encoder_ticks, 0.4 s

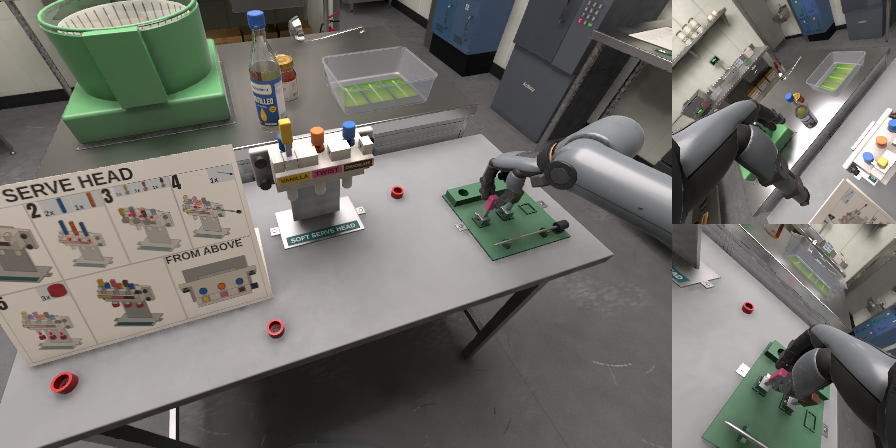R joints 28 79 -34 108 73 -50 13, 599 -336 86, -1 1 -100, 93 37 0, 11, tips 17 33 124, 25 60 125, 6 59 125, -13 40 66. L joints 101 71 -53 79 -95 96 -149, 577 193 484, 0 0 -100, -100 0 0, 96, tips 17 13 122, 29 -106 123, 6 -107 125, -18 -107 121. Torso joints 602. Base. Head 0 50. Camera 128 0 553, 65 0 -76, 0 -100 0
2364,2942,1665,3275,2876,1483,2194,11,17,33,124,25,60,125,6,59,125,-13,40,66,3201,2860,1441,2946,967,3140,347,96,17,13,122,29,-106,123,6,-107,125,-18,-107,121,602,0,0,2048,2047,2612

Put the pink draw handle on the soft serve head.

2377,2964,1686,3298,2899,1456,2205,0,18,47,119,24,52,122,6,52,121,-13,40,61,3200,2862,1441,2948,968,3140,347,96,17,13,122,29,-106,123,6,-107,125,-18,-107,121,602,0,0,2048,2047,2612
